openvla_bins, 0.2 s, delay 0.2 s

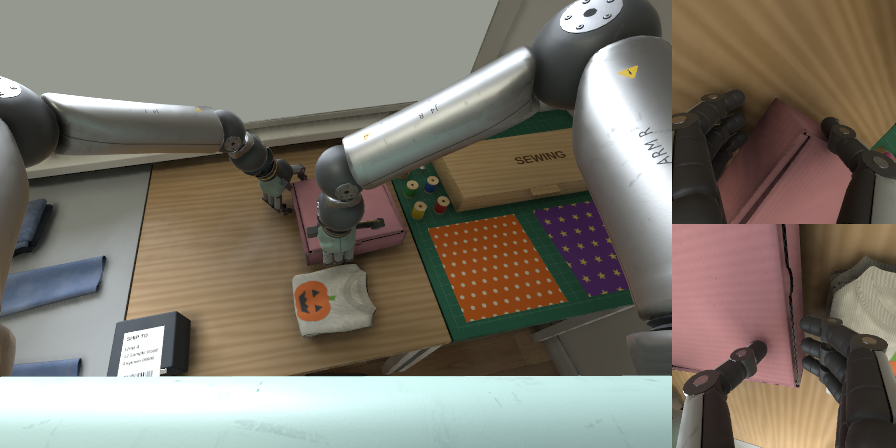R -7 42 707, -6 30 95, 20 94 -28, 32, tips 0 -26 144, 23 24 146, 0 24 146, -23 25 146. L -119 -88 840, 26 25 93, 61 -79 4, 74, tips 0 47 145, 23 -45 147, 0 -45 147, -23 -45 147. Base. Head 0 57. Camera 701, 0 -54 -84

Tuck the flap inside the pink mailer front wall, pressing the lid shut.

127 128 129 128 128 128 61 128 129 128 128 128 128 128 128 128 128 128 128 128 128 128 128 128 128 151 128 128 128 128 128 128 128 128 128 128 128 128 128 128 128 128 128
